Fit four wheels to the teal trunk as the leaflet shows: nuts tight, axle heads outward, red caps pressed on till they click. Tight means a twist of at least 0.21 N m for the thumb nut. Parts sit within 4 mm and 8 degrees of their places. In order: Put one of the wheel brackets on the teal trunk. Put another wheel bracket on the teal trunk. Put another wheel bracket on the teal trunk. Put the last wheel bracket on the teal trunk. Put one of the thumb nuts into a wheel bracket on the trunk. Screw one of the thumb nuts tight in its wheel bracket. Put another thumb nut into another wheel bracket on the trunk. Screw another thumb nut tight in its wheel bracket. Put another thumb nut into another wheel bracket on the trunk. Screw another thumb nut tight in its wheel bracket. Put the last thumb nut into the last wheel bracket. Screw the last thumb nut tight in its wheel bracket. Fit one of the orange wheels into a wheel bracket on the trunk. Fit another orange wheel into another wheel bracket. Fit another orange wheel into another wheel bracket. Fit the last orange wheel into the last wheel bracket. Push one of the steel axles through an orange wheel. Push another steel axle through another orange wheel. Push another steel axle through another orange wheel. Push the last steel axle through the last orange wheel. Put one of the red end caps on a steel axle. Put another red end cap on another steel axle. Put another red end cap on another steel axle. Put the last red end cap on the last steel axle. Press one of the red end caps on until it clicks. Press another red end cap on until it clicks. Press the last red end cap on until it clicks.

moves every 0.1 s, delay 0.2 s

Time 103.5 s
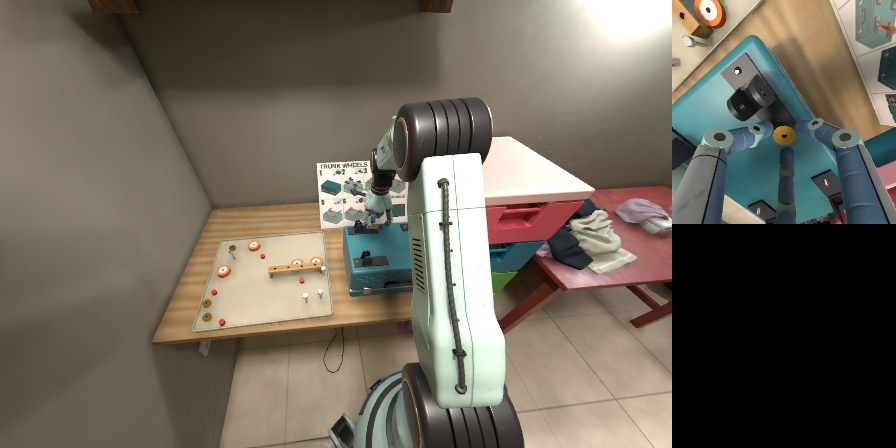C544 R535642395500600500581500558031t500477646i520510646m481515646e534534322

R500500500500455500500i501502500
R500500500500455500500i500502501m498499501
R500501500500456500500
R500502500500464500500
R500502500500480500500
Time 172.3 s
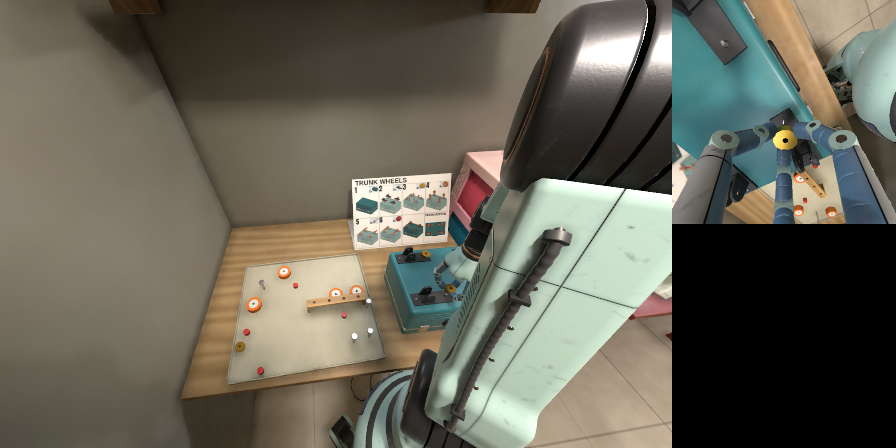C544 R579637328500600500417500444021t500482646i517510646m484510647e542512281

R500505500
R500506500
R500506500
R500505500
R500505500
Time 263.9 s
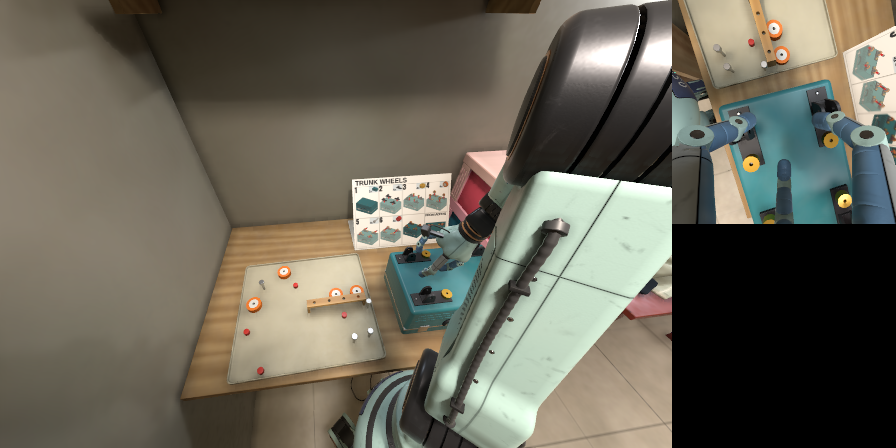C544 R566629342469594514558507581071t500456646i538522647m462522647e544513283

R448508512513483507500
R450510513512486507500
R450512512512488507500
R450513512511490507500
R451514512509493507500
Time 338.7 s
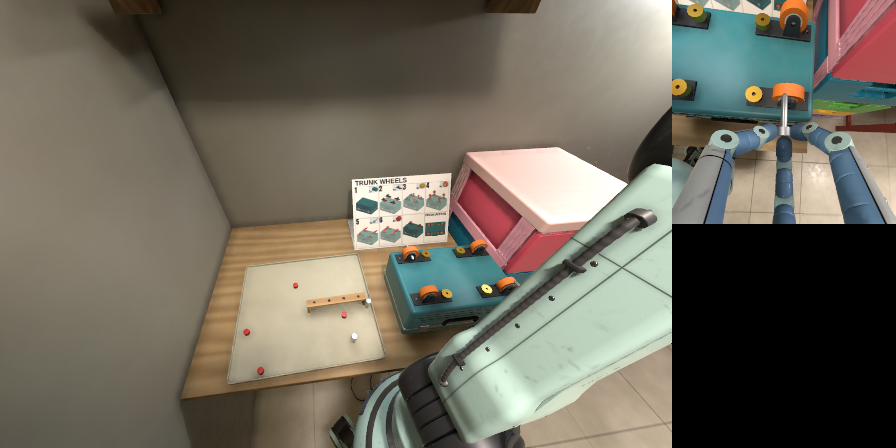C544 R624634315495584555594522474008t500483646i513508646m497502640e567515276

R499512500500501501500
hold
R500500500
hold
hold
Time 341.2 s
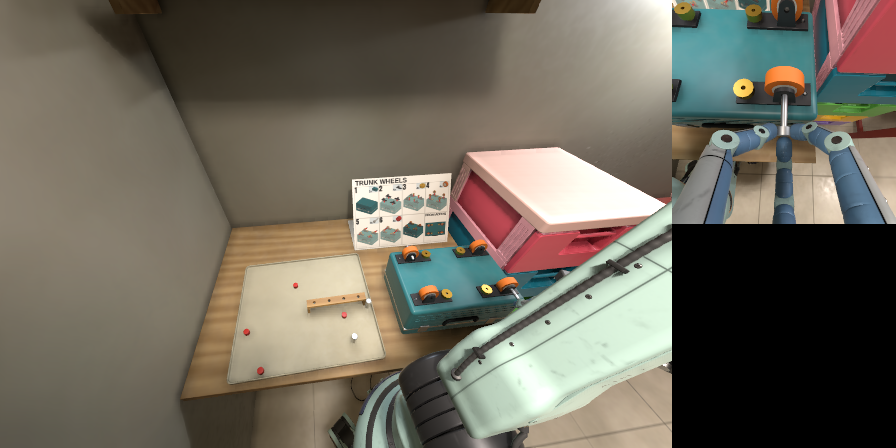C544 R625642316492579560592529474008t500483646i513508646m497502640e582520277

R500500505
R500500505501500500500
R499500506
R499500506
R499500506
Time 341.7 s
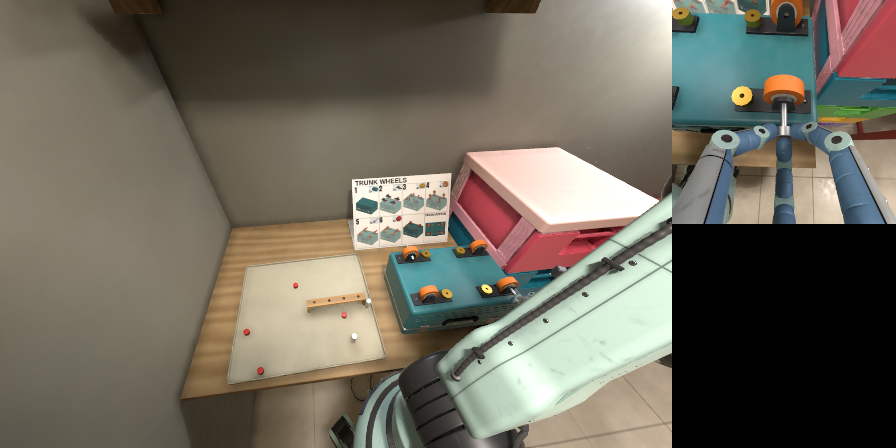C544 R625642319492579561592529474008t500483646i514508647m497502640e582521278

R499500505
R499500505
R499500506
R499500506
R499500506
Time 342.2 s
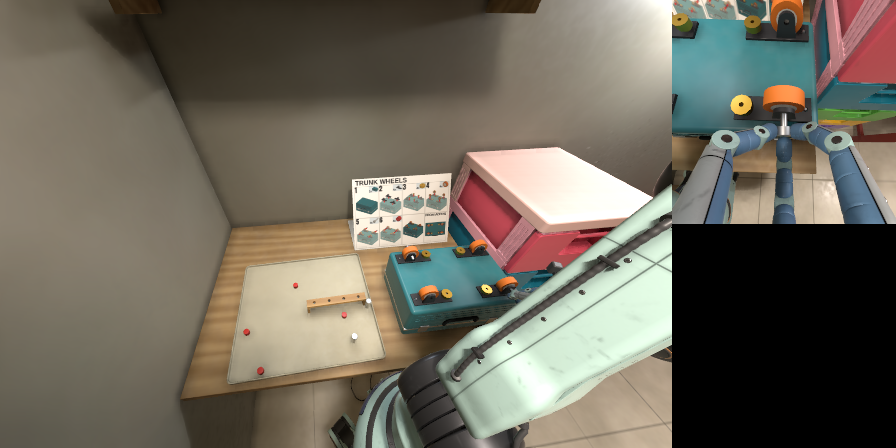C544 R624642322492579561592529474008t500483646i514508647m497502640e581521280

R499500505
R499500505
hold
hold
Rt499508496i495489495
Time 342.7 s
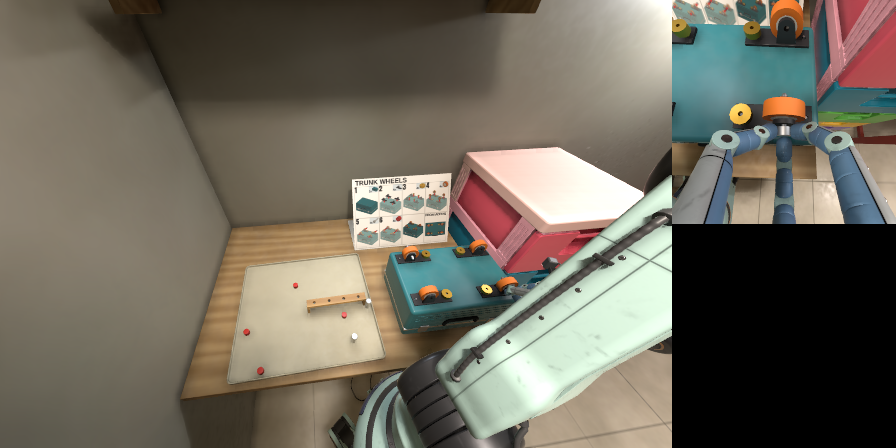C544 R624642325492579561592529474008t500483646i513509646m497502640e580521281

Rt500503499i498496499
Rt500499500i501501500m499501500
Rt500497500i503501500m497502500
Rt500495500i505502500m495503501
Ri504501500
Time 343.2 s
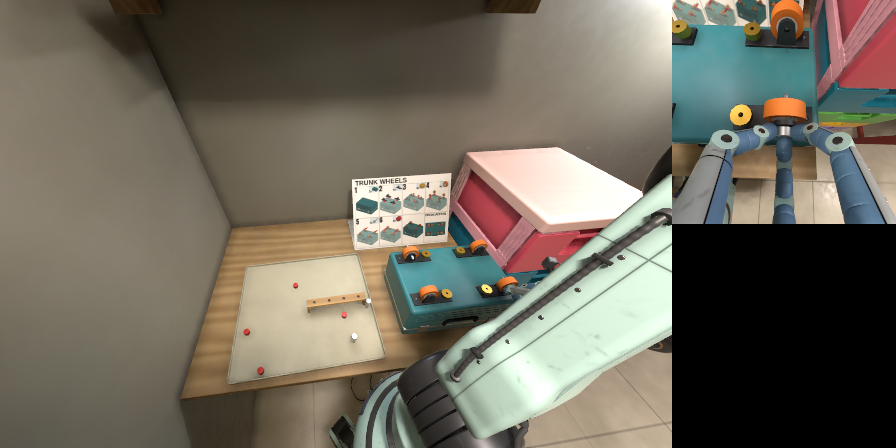C544 R624642325492579561592529474009t500483646i513510646m497502640e580521282

Rt500497500
Ri503500500
Ri502500500
R501500498t500501500
R501500495
R501500493m497502501
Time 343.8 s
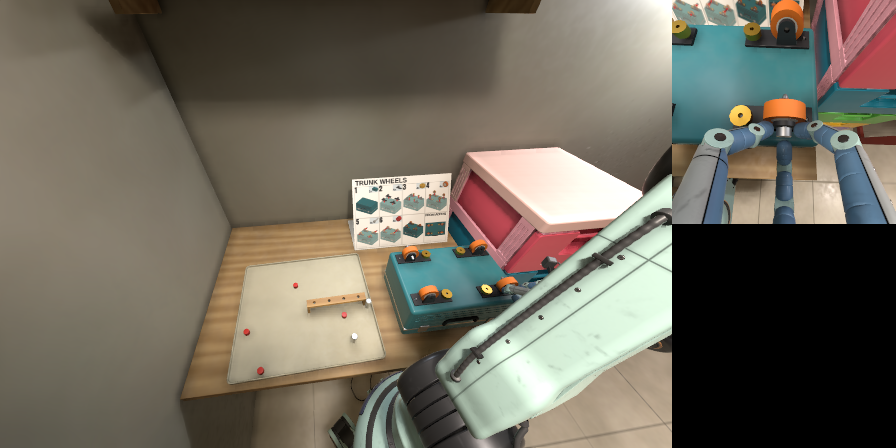C544 R624642325492579561592529474019t500478646i518512646m492505641e580521282

R500500492t500499500i501500500m493504503
R500500495m491505504
Rm492504504
hold
Rm497501502
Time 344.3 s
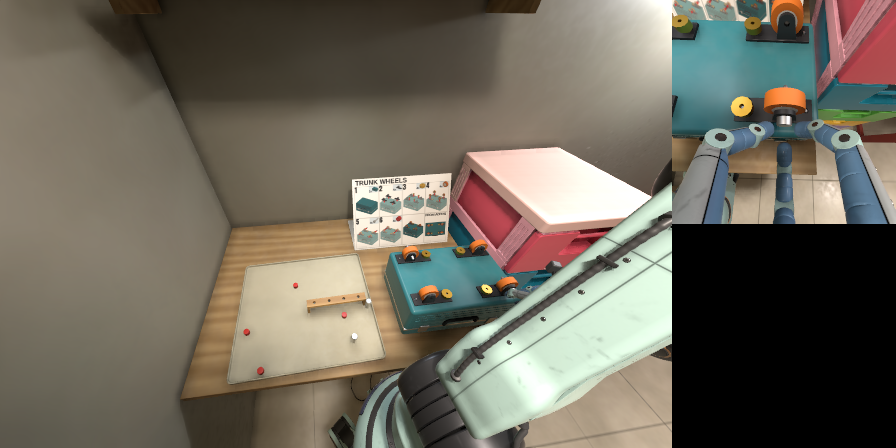C544 R624642322492579561592529474024t500478646i519511646m487508643e581521280

Rt500504500i497498500m502499501
hold
Ri497498500m504498500
Rt500504500i496498500m504498500
Ri497498500m504497500
Rt500504500i496498500m504497500
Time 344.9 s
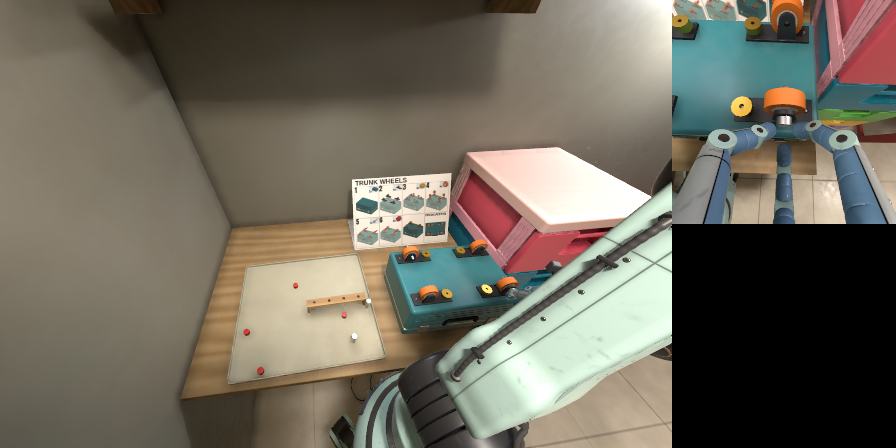C544 R624642322492579561592529474022t500481646i517510646m484510647e581521280

Rt500504500i496497500m504497500
Rm505498500
Rt500504501i496497500m505498500
Rt500504501i496498500m505498500
Rt500504500i496498500m505497500
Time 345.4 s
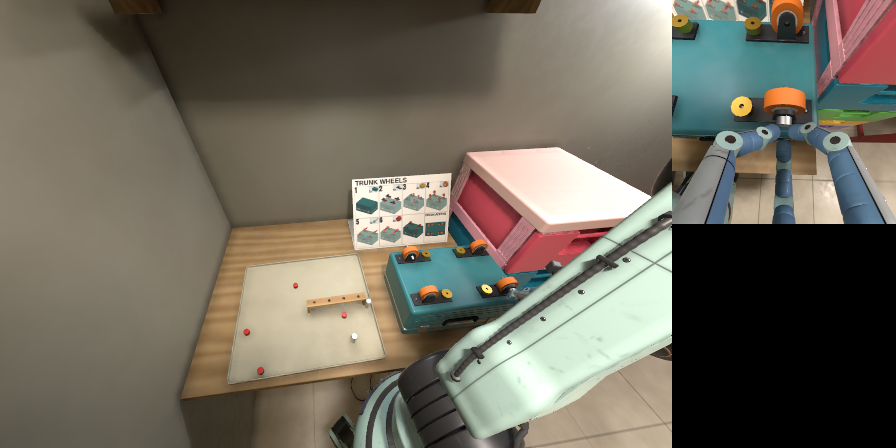C544 R624642322492579561592529474010t500487646i512507646m489506647e581521280

Rt500506500i496498500m504497500
Rt500506500i496497500
R500499501t500503500i497498500
R500498502t500505497i494496497m507495496
R499499502t500505497i494496497m507496496
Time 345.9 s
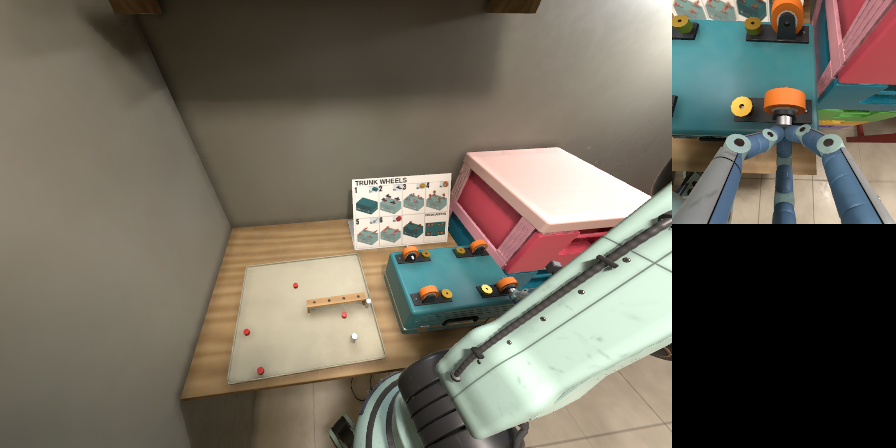C544 R624642322492579561592529474001t500492647i508505647m494504648e581521280

R499500503t500506497i493496496m507495496
R500500503t500508496i490494494m511493493
R500500500t500512494i486491491m515491490
Rt500513493i485490490m517490489
hold
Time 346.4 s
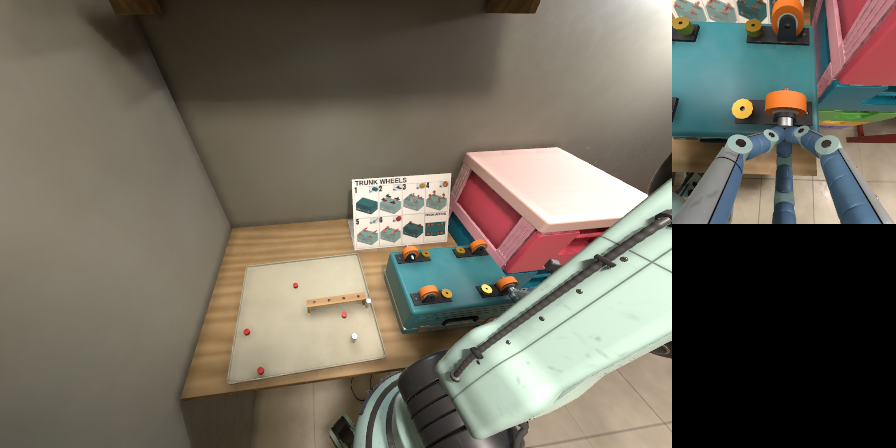C544 R624642323492579561592529474000t500493647i506504647m494504648e580521281

hold
R501500500
hold
R501497499t500511494i486492491m514491490
R501489495t500502496i495498495m505497494
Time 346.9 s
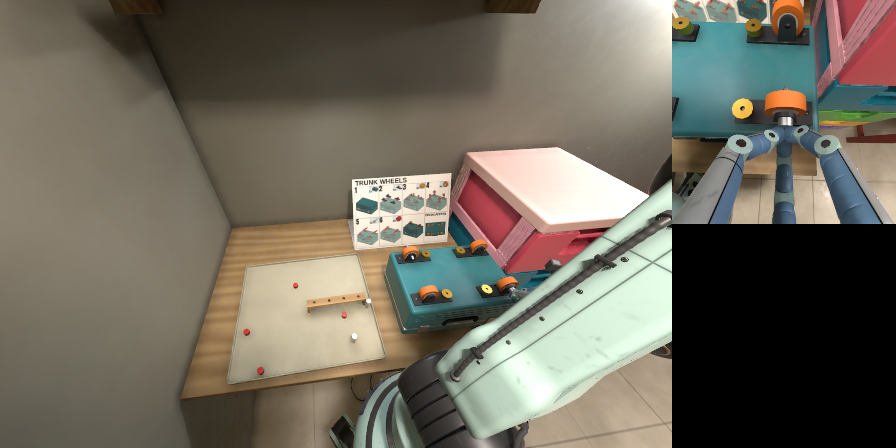C544 R624642323492579561592529474000t500493647i506503647m495503648e580521280

R499481492498499498500t500489499i508505499m491505498
R495474495495497495500t500483500i514508500m485509499
R488470501491493491500i514508501
R479471510484488486500
R471473517480482482500
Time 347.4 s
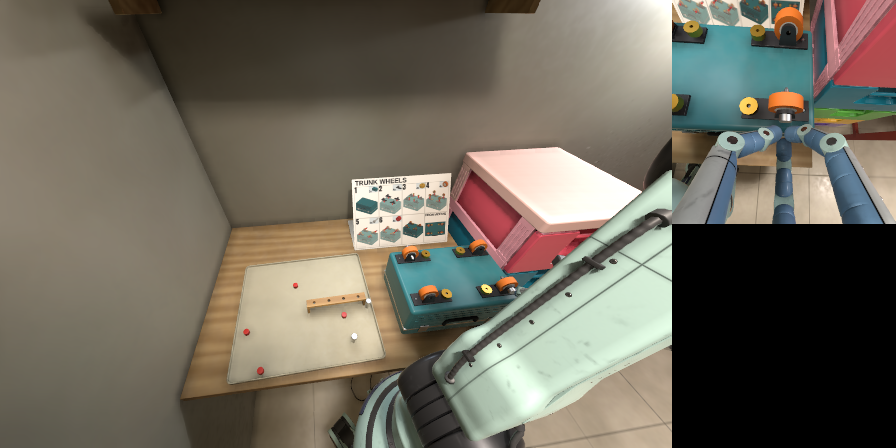C544 R623634321494581558594525475010t500485646i511506646m489506645e572517278

R464477521479478481500
R459483522480477483500
R455489520482479487500
R452494516484483491500
R450499511487487493500
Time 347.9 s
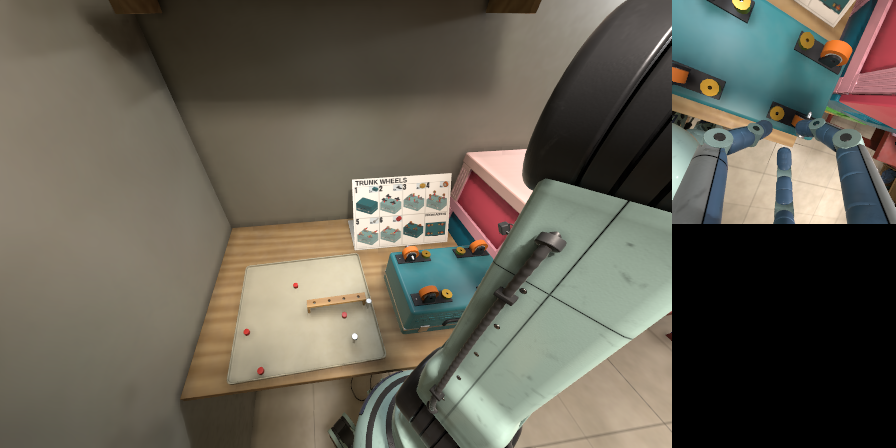C544 R607621329509596527599489506032t500476647i521512647m480512646e541511274

R449503506489490494500
R448507501490492495500
R448511497491491494500
R449513493491489494500
R451515490490489494500
